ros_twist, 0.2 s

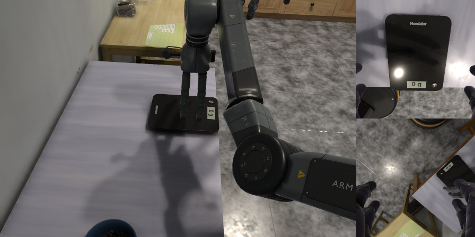R 731 -183 319, 0 0 -100, 0 100 0, 151, tips 22 -87 176, 22 87 176, -22 87 176, -22 -87 176. L 754 61 89, 1 0 -100, 70 -71 1, 151, tips 22 108 162, 22 -107 163, -22 -107 163, -22 107 163. Camera 235 604 662, 54 -51 -67, -66 -75 3

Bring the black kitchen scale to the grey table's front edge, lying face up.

right_twist: {linear: {x: 0.000, y: 0.000, z: 0.000}, angular: {x: 0.00, y: 0.00, z: 0.00}}
right_gripper: {position: 0.151}
right_thumb: {thumb_x: 0.000, thumb_y: 0.000, thumb_z: 0.000}
right_index: {index_x: 0.000, index_y: 0.000, index_z: 0.000}
right_middle: {middle_x: 0.000, middle_y: 0.000, middle_z: 0.000}
right_ring: {ring_x: 0.000, ring_y: 0.000, ring_z: 0.000}
left_twist: {linear: {x: -0.068, y: -0.007, z: 0.143}, angular: {x: 0.00, y: 0.00, z: 0.00}}
left_gripper: {position: 0.151}
left_thumb: {thumb_x: 0.000, thumb_y: 0.000, thumb_z: 0.000}
left_index: {index_x: 0.000, index_y: 0.000, index_z: 0.000}
left_middle: {middle_x: 0.000, middle_y: 0.000, middle_z: 0.000}
left_ring: {ring_x: 0.000, ring_y: 0.000, ring_z: 0.000}
